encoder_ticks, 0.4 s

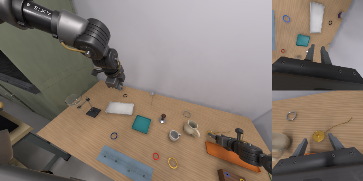R joints 68 76 -123 107 10 -30 93, 484 -505 55, 71 -1 -71, -2 -100 0, 72. L joints 138 21 -126 121 -53 8 -91, 521 163 388, 37 -4 -93, 92 -10 38, 22. Torso joints 769. Head 9 41. Camera 133 12 712, 74 11 -66, 15 -99 0
2820,2916,653,3262,2164,1708,3110,72,3619,2285,610,3423,1445,2140,1018,22,769,2146,2519

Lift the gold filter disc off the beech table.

2791,2867,659,3192,2180,1729,3130,70,3619,2286,610,3423,1445,2140,1017,22,769,2146,2519
